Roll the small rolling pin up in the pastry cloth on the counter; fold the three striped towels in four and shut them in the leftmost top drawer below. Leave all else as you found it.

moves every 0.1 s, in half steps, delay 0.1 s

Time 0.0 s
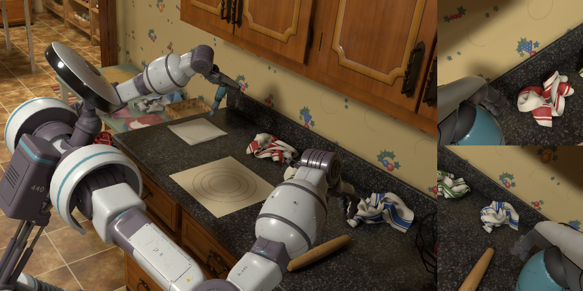C529 R592716544500600500580501560119t521486652i530630654m506630655e510706442 L522712718500600500420500441119t522514652i530370654m506370654e404713731

hold
E507490
E523465
E544431
E564401
E574385
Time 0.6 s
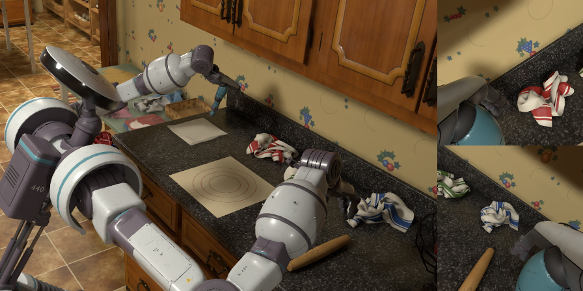C529 R592716544500600500580501560119t521486652i530630654m506630655e510706442 L522712718500600500420500441119t522514652i530370654m506370654e404713731

E571390
E555414
hold
hold
hold
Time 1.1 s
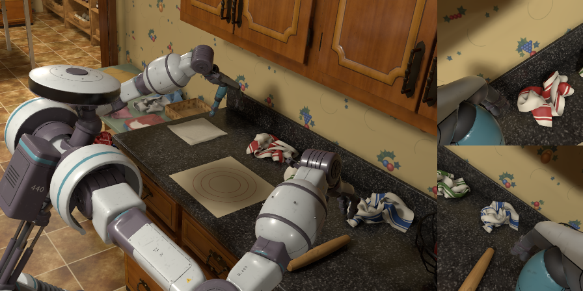C529 R592716544500600500580500560119t521486652i530630654m506630655e510706442 L522712718500600500420500441119t522514652i530370654m506370654e404713731

hold
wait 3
E501505
E501525
E502557
E503591
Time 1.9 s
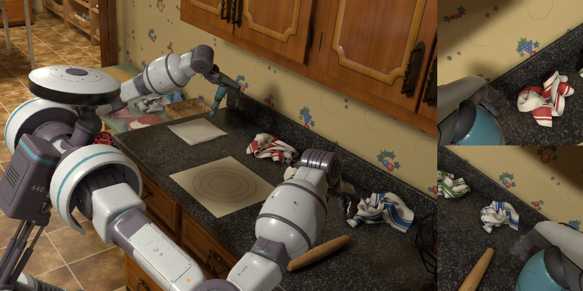C529 R592716544500600500580500560119t521486652i530630654m506630655e510706442 L522712718500600500420500441119t522514652i530370654m506370654e404713731

E504615
E504620
E503607
E502576
hold
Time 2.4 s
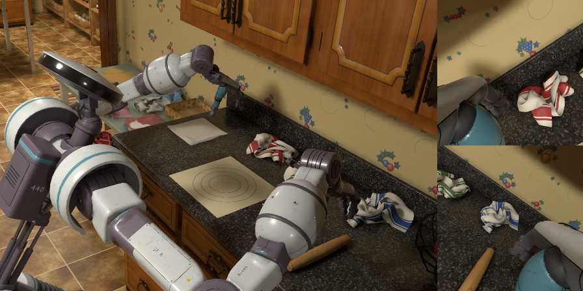C529 R592716544500600500580500560119t521486652i530630654m506630655e510706442 L522712718500600500420500441119t522514652i530370654m506370654e404713731

hold
hold
hold
hold
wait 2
E490500
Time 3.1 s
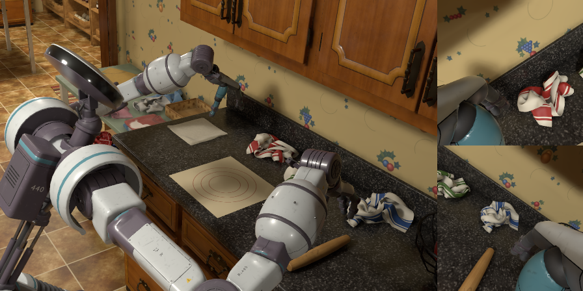C529 R592716544500600500580500560119t521486652i530630654m506630655e510706442 L522712718500600500420500441119t522514652i530370654m506370654e404713731

E466500
E438500
E421500
E425500
E449500
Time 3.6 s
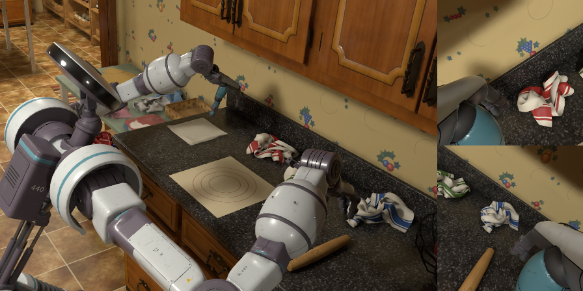C529 R592716544500600500580500560119t521486652i530630654m506630655e510706442 L522712718500600500420500441119t522514652i530370654m506370654e404713731

hold
hold
hold
hold
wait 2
R501504503500492500500t500501500
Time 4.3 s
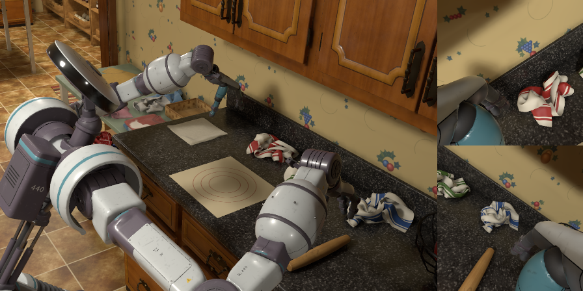C529 R592716544500600500580500560119t521486652i530630654m506630655e510706442 L522712718500600500420500441119t522514652i530370654m506370654e404713731

R502508505500484500500t500505501i500497501m500498500
R501510507500480500500t500501500i500499500m500499500
R501510507500478500500t500505501i500498500m500499500
R503510508500476500500t500500501i500498500m500497500
R503512508500474500500t500502501i500497501m500498500
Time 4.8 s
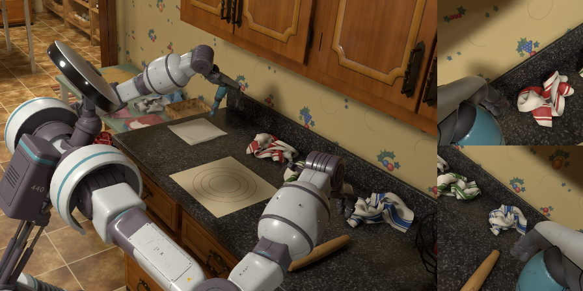C529 R592718545500600499571500570118t521490653i530627654m506629654e510705442 L522712718500600500420500441119t522514652i530370654m506370654e404713731

R503514510502474501500m500496500
R503516510502472501500t500507501i500496501m500499500
R503516510500470500500t500501500i500499500m500499500
R503516510500470500500t500502499i500497499m500496500
R500518511500468500500t500501499i500497499m500495500
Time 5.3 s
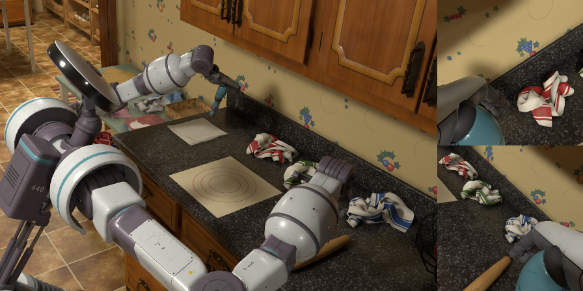C529 R593722547500600499552501586109t522495654i530623655m506626654e511700442 L522712718500600500420500441119t522514652i530370654m506370654e404713731

R502518512502468501500t500504500i500496500m500495500
R502518512502466501500m500499500
R503518510502466501500t500510501i500493501m500497500
R503520510500466500500t500501500i500499500m500498500
R502520512500466500500t500502500i500497500m500495500
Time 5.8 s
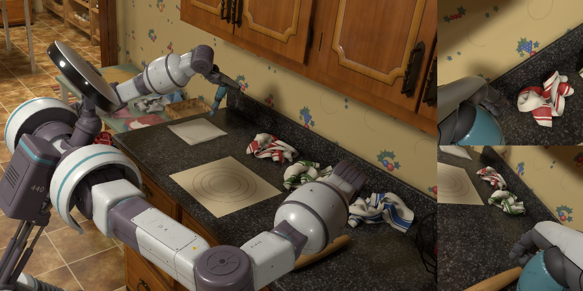C529 R593727550500600500524500597099t522499654i530617655m506621654e512683444 L522712718500600500420500441119t522514652i530370654m506370654e404713731

R502520512500466500500t500500499i500498499m500495500
R502522512502466501500t500503500m500495500
R500522511502466501500t500503500i500497500m500495500
R500522511500466500500t500506500i500496500m500497500
R500522511500468500500t499500500i500498500m500499500
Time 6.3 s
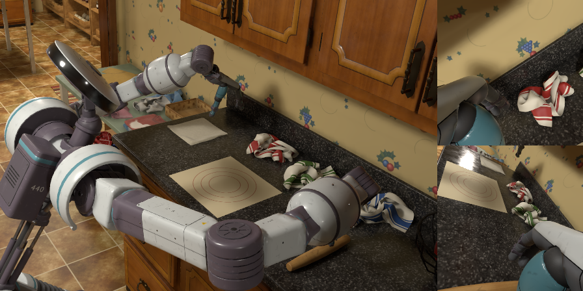C529 R593732553500600500493500600090t522503653i530613654m506613654e517672451 L522712718500600500420500441119t522514652i530370654m506370654e404713731

R500520511500468500500t500502500i500496500m500497500
R501520509500470500500t500502500i500498500m500499500
R501520509499470502500t500511500i500493500m500496500
R501520509499472502500t500501500i500497500m500498500
R499520508500474500500t500502500i500497500m500495500
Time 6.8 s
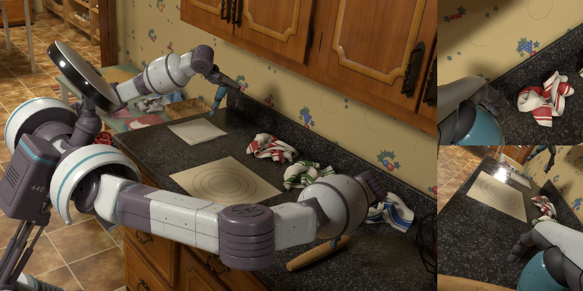C529 R593737555500600501468500595082t522507653i530608654m506610654e523666460 L522712718500600500420500441119t522514652i530370654m506370654e404713731

R500518506498476499500t500501500i500498500m500499500
R500516506498478499500t500510500i500493500m500497500
R500514506500480500500t500501500i500499500m500498500
R500514506500482500500t500502500i500498500
R500508504500488500500t500497500i500503500m500498500
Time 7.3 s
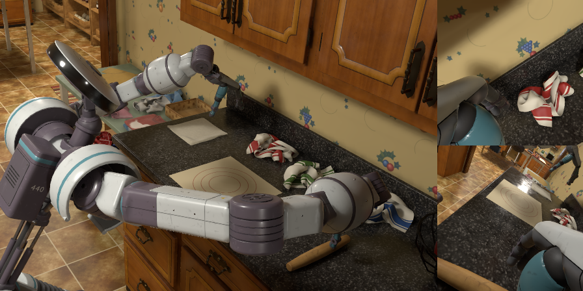C529 R593742557500600500447500584067t521516654i530600655m506606654e528664467 L522712718500600500420500441119t522514652i530370654m506370654e404713731

hold
hold
R498500499
R498504499t500501500i500498500m500498500
R500518500t500502500m500499500
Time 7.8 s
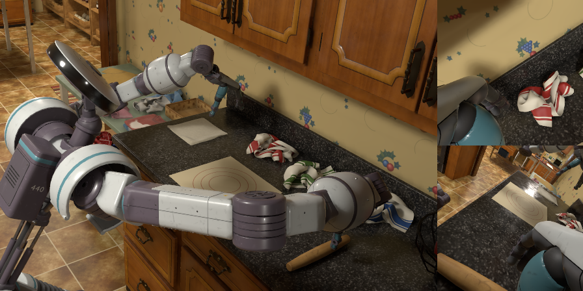C529 R593743558500600500442500582070t521513654i530603655m506604655e530664469 L522712718500600500420500441119t522514652i530370654m506370654e404713731

R502532501t501510499i500493500m500497500
R500542500t500502500i500498500
R500542500t500503500i500496500m500495500
R500542500t499502500i500497500m500495500
R500538500t499500500i500499500m500499500
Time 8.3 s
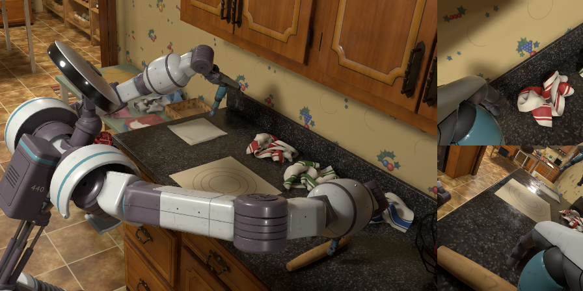C529 R593750558500600500442500582061t522518653i530598655m506601655e531666470 L522712718500600500420500441119t522514652i530370654m506370654e404713731

R500524500t500509499i500494499m500498499
R500510500t500501500i500499500m500498500
Rt500504500i500497500
Rt500497500i500502500
Rt500501500i500499500m500499500
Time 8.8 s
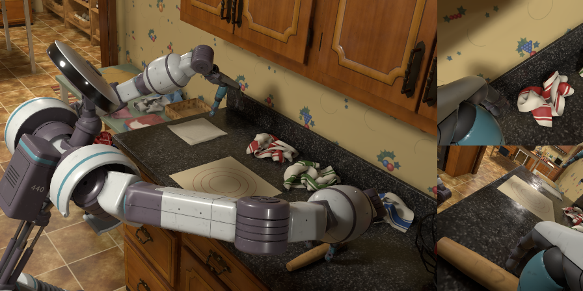C529 R593756558500600500442500582052t521523653i530594654m506596655e532668470 L522712718500600500420500441119t522514652i530370654m506370654e404713731

Rt500504500i500496500m500496500
Rm500495500
Rt500504500i500496500m500495500
Rt500504500i500496500m500495500
Ri500496500m500495500
Rt500504500i500496500m500495500
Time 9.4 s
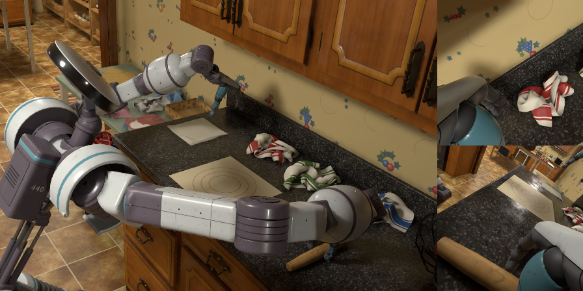C529 R593756558500600500442500582042t522527653i529589654m506589654e532668470 L522712718500600500420500441119t522514652i530370654m506370654e404713731

Rt500504500i500496500m500495500
Rt500499500i500496500m500495500
Ri500501500m500495500
Rt500507498i500498499m500499499
Rt501516497i500494499m500499499
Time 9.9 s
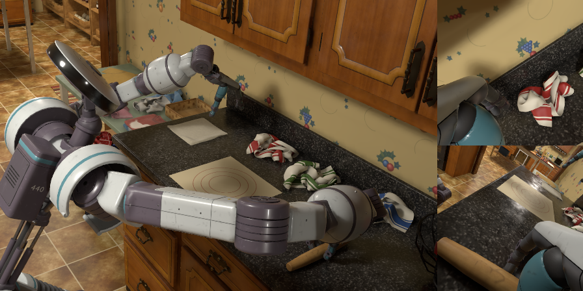C529 R593756558500600500442500582035t521528654i529584654m506582655e531668470 L522712718500600500420500441119t522514652i530370654m506370654e404713731

Rt501521495i500490497m500497498
Rt501517496i500490498m500495498
Ri500488497m500493498
hold
hold
R494476508
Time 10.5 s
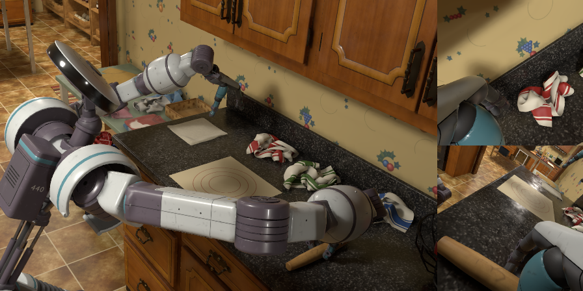C529 R593756558500600500442500582032t521532653i530584654m506583654e532668470 L522712718500600500420500441119t522514652i530370654m506370654e404713731

R489454517
R481444525e493472501
R477452529e496476505
R474464537e499478508
R471478544
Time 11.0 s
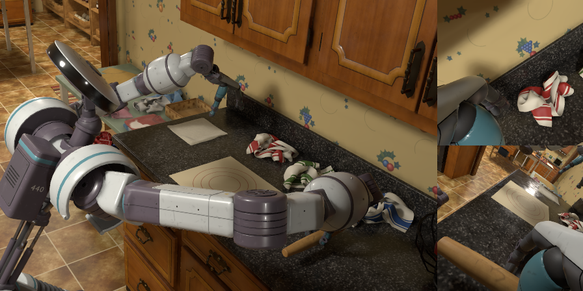C529 R589746563500600500442500582032t521532653i530584654m506583654e530664470 L522712718500600500420500441119t522514652i530370654m506370654e404713731

R463484554
R458486560
R451486571
R445488577
R442490584
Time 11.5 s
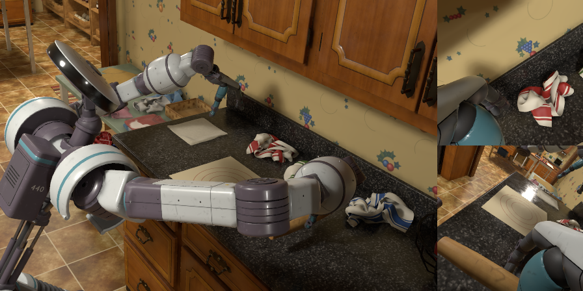C529 R578742578500600500442500582032t521532653i530584654m506583654e531659474 L522712718500600500420500441119t522514652i530370654m506370654e404713731

R440490588
R438494587e516490539
R439496585
R439498585
R441500586
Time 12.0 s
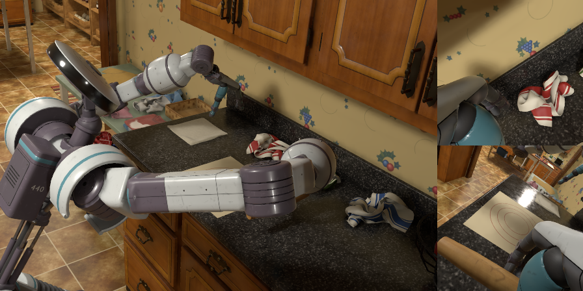C529 R563740600500600499442501582032t521532653i530584654m506583654e535654485 L522712718500600500420500441119t522514652i530370654m506370654e404713731

R441502586e520498551
R441506586e521502554
R442508584e519500558
R445508581e519504558
R447510576e520514551
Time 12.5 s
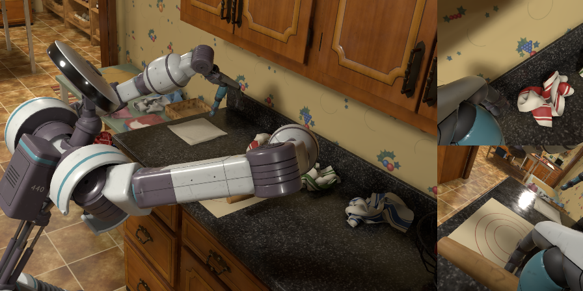C529 R548742622500600499442501582032t521532653i530584654m506583654e539651500 L523712718500600500420500441119t522514652i530370654m506370654e404713731

R451512571502502501500e521522550
R454514563e517516548
R459516557e515516547
R464516550e514520538
R470520542e513520538
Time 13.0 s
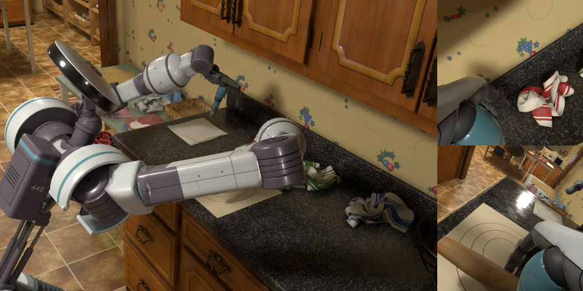C529 R536745639500600499443501582032t521532653i530584654m506583654e544654514 L522712718500600500420500441119t522514652i530370654m506370654e404713731

R477528534e510516532
R480536527e511524526
R489528515
R496512505
hold
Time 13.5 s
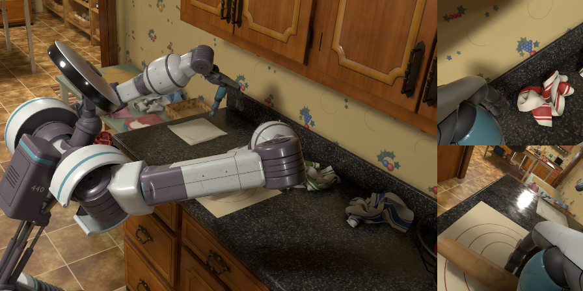C529 R531752646500600499443500582032t521532653i530584654m506583654e547659522 L523712718500600500420500441119t522514652i530370654m506370654e404713731

hold
hold
hold
R500502500
R496504498
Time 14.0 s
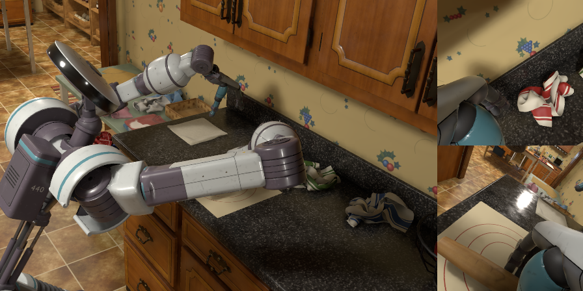C529 R531752646500600500443500582032t521532653i530584654m506583654e547659521 L522712718500600500420500441119t522514652i530370654m506370654e404713731

R495506496t502516497
R495506496
R497506497
R498508499
R500508500
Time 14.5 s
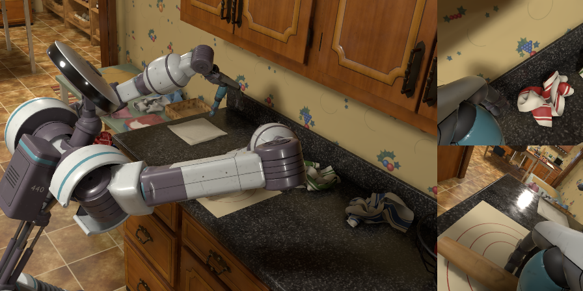C529 R530754645500600500443500582032t522531653i530584654m506583654e547659521 L522712718500600500420500441119t522514652i530370654m506370654e404713731

R500508500
R500506500
R500508500
R500508500
R500498500
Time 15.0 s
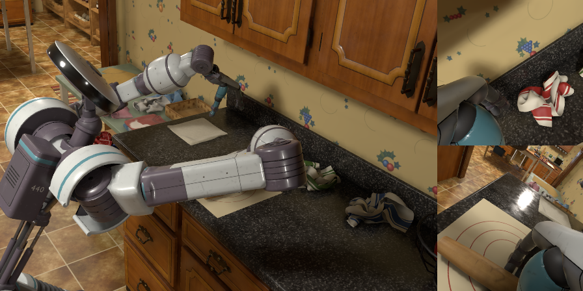C529 R530756645500600500443500582032t522531653i530583654m506583654e547660521 L522712718500600500420500441119t522514652i530370654m506370654e404713731

hold
hold
hold
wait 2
R500500500t502515496i500490498m500495498
Rt501507499i500496499m500498499
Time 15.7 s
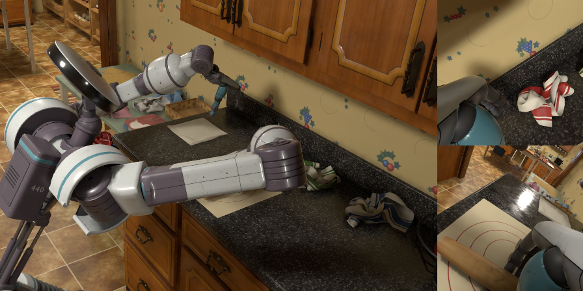C529 R530756645500600500443500582032t522531653i530583654m506583654e547660521 L522712718500600500420500441119t522514652i530370654m506370654e404713731

Rt500499500i500501500m500501500
hold
Ri500501500m500501500
Rt500499500m500501500
Rt500498500i500502500m500502500
Rt500494500i500506500m500506500
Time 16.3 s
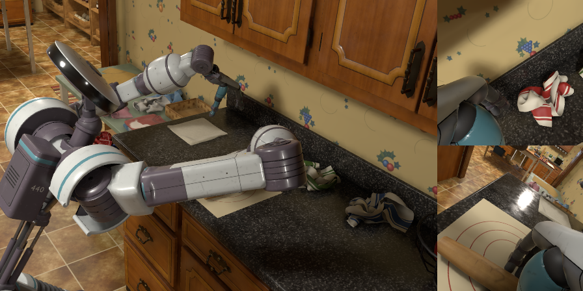C529 R530756645500600500443500582036t522529653i530586654m506585654e547660521 L522712718500600500420500441119t522514652i530370654m506370654e404713731

Rt500493500i500508500m500508500
Rt500495500i500506500
Rt500498500i500502500
hold
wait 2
R500492500 L504502491500508500500
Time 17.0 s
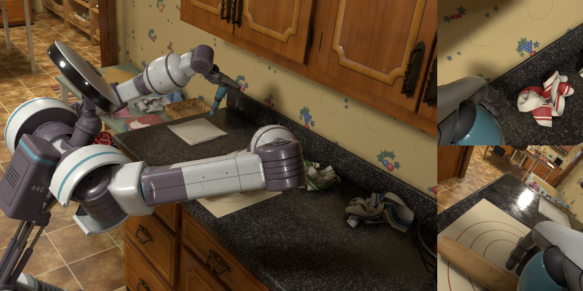C529 R530756645500600500443500582051t522522653i530593654m506593655e547660521 L522712718500600500420500441119t522514652i530370654m506370654e404713731

R500484500 L509504484500514500500t500495501i500503501m500502500
R500476500 L512506477500520500500t500499500i500501500m500501500
R498476499 L513506475500522500500t500497501i500504501m500505500
R498476499 L513508473500522500500t500496501i500503501m500501500
R498476499 L516508472500524500500t500488503i500506502m500503501
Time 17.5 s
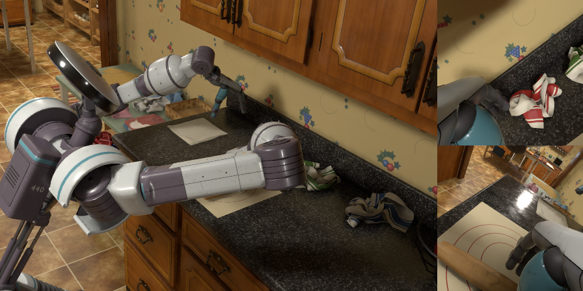C529 R530752645500600500443500582051t522522653i530593654m506593655e546659520 L525713714500600500413500451119t522511652i530373654m506372654e405714731

R498476499 L517510470500526500500t500498500i500502500m500501500
R499480497 L518512466498528499500t500498500i500502500m500505500
R499484497 L518514462498528499500t500500499i500500499
R499488497t500502500m500499500 L519514458498528499500t500497499i500504499m500505500
R498492495 L520516456500530500500m500505500
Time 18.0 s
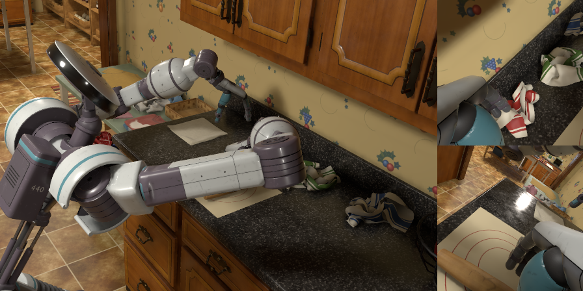C529 R530746645500600500443500582051t522522653i530593654m506593655e546656519 L529716705500600500404500473107t522504654i530378655m506377655e408717729

R496496488t500502500i500499500 L521520455500532500500t499496500i500504500m500506500
R497498481t500504500m500499500 L522522451500532500500t499494500i500505500m500505500e519510491
R495496476t500502500m500498500 L524524447498532499500i500507500m500506500
R494496472t500502500m500499500 L523526445498534499500t500495500i500509500m500505500
R492498466t500505499i500496500m500498500 L524530443498534499500t500495500i500505500m500506500
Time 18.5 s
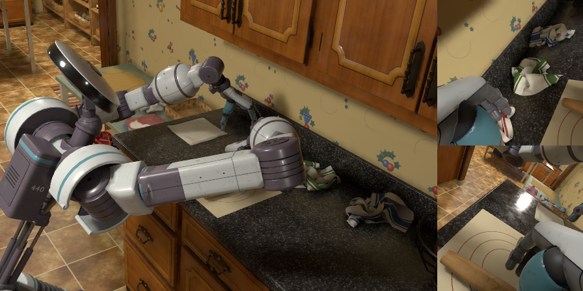C529 R529745642500600500443500582045t522526653i530592654m506591654e545656515 L534721693500600500400500501092t521497653i530386655m506385655e413720727

R493498465t500501500i500498500 L525530443500534500500i500505500m500505500
R491498464t500503500 L526532442499534502500t500495500i500506500m500506500
R491498464t500508498i500496499m500497499 L526532442500534500500t500493500i500505500m500507500
R491500464t499500500i500501500m499500500 L527530440498534499500t500490500i500506500m500506500
R491500468t500502500i500498500m500499500 L527528440498534499500t500490500i500505500m500505500
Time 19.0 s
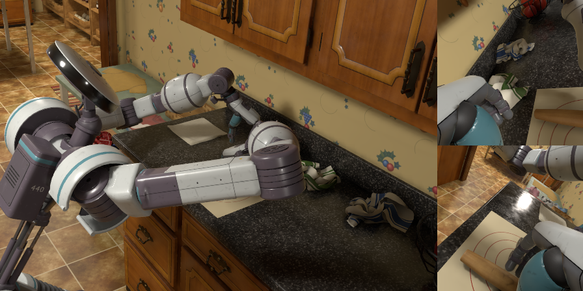C529 R527744633500600500443500582038t522530653i530589654m506589654e543656506 L541729678500600500405500531075t521490653i530396655m506394655e422725722

R490502472t500496501i500501501 L530528439500532500500t500496500i500505500m500506500
R490502472t500499500 L533526436500532500500t500497500i500505500m500505500e547506470
R489504469t500504500i500498500m500498500 L534524432500532500500t500497500i500505500m500505500e550504467
R489506469t500499500i500499500m500501500 L534522432500530500500i500505500m500505500e551506465
R490508472t500503500i500497500m500499500 L532524433500530500500t500495500i500505500m500505500e550508462
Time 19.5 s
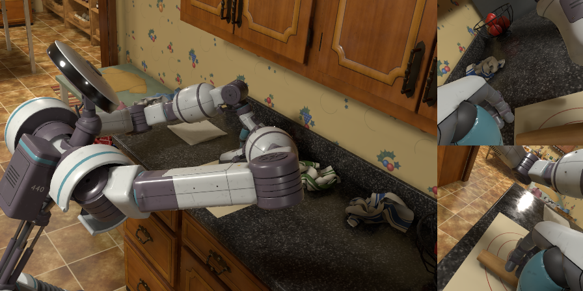C529 R524745625500600500443500582037t522531653i530588655m506588654e541657498 L549735662500600500418500558058t521481653i530404655m506403655e433728714

R489508478t500498500i500499500m500499500 L529524440498528499500i500505500m500505500
R492508484i500498500 L527526450498528499500t500495500i500505500m500505500
R493510486m500498500 L520530463500526500500t500496500i500505500m500505500
R496512490 L516532472500524500500t500496500i500505500m500505500
R498518495 L510538480500518500500t500496500m500504500
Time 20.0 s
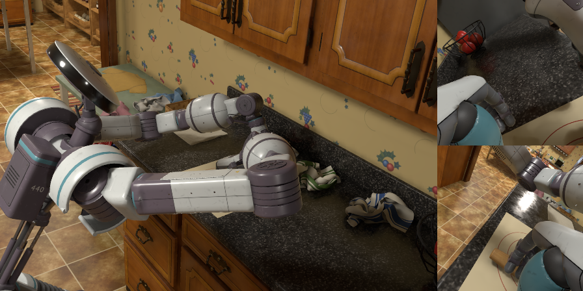C529 R521747619500600500443500582035t521531653i530585655m506586654e540659492 L556742648500600500436500577044t521475653i530411655m506411655e444730705

R499526497 L507544488500510500500t500496500
R500536500 L504552495500504500500t500494499i500505499m500502499
R500540500 L503552497t500499500i501500500m500501500
R500528500 L501536498t500499500i500499500
R500510500
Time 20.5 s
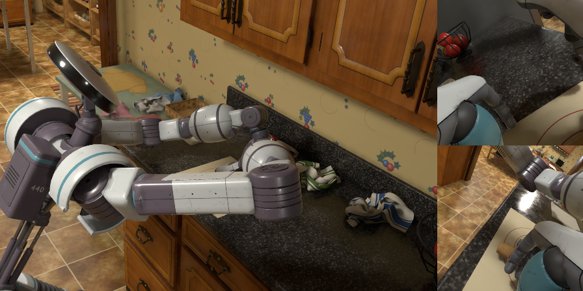C529 R521754618500600500443500582034t521531653i530585655m506585654e541662493 L558754645500600500443500582033t521469653i530417654m506415654e446736701

R500500500 L500500500
hold
R500502500 L500502500
R500508500 L499508502
R500514500 L499514502
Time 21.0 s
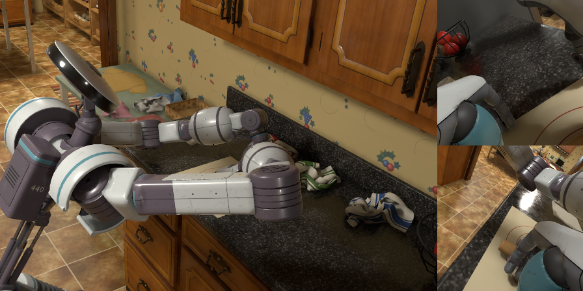C529 R521756618500600500443500582034t521531653i530585655m506585654e541662494 L558755644500600500443500582034t521469653i530415654m506415655e445737701

R500516500 L500518500
R500516500 L500518500
R502512501
R504510502 L500514500m499499500
L500510500
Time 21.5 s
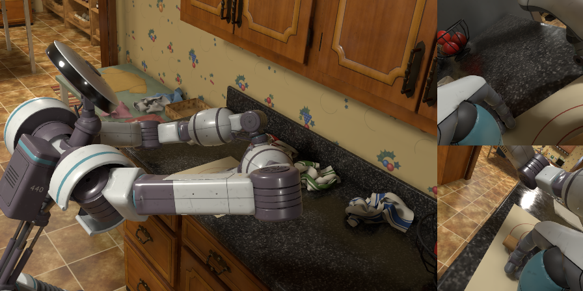C529 R521759618500600500443500582034t521530653i530585655m506585654e542663494 L558757645500600500443500582034t521469653i529415654m506415654e445738701

Lt501500500
Li501500501m500499500
R502506501i500501500
L502508501
Rt499501500
Lm500501500
R502504501 Li501498500
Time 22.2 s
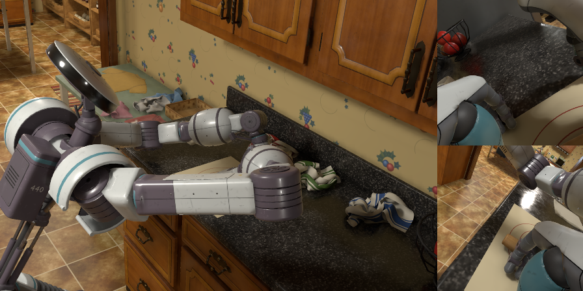C529 R521759618500600500443500582034t522530653i530585654m506585654e542663495 L558757645500600500443500582034t522469653i530416655m505415654e445738701

Rt499501501
R502506501
Li500498500
Rt499503500i500499500m500499500 Lt500499500i499501500m500502500
R502506501t499504499m500500501 Lt500496500i499503500m500501500
Rt500509498i500496499m500498500 Lt501486497i499509498m500504499
Rt501515497i500492499m500496499 Lt502476494i500515496m501507498
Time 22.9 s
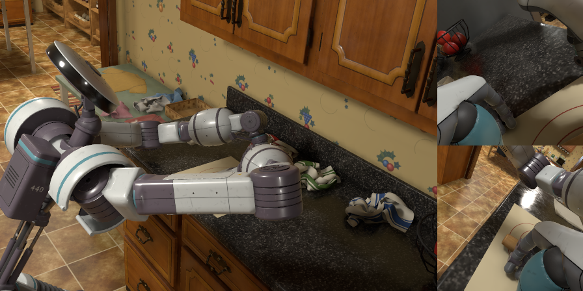C529 R521758618500600499443500582034t522531654i530585654m506585654e542663495 L558757645500600500443500582033t521469653i530415654m505416654e445738701

R502504501t501517496i500490498m500495498 Lt502478494i500514496m501508498
Rt502523492i499486496m500492497 Lt502483494i500512497m500507498
R501504498t502519493i499487496m500492498 L500504500t500494498i500505499m500505499
R501504498t501508497i500494498m500495499 L500504500t500501501i500502501m500502501
Rt498480507i501509504m500504503 L500506500t499505502i500499501m500499501
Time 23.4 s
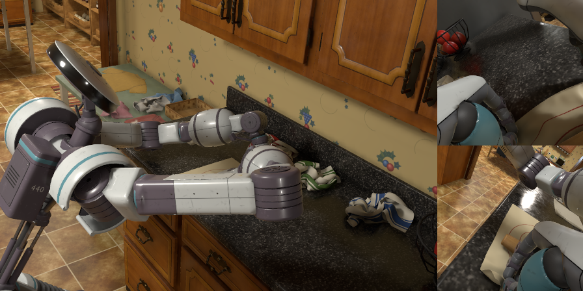C529 R521759618500600500443500582000t523555648i529572651m506577652e542663495 L558758645500600500443500582000t523445647i530431651m506425652e445738701

R502504501t498479506i501511504m500506503 Lt499506503i500498502m500499502
R500502500i500512504 L500500500
Rt499490502i500510503m500503501 Lm500500501
Rt500493501i500508502 Lt500500501i500500501m500501500
Ri500508502 L502504501t500499500i500501500
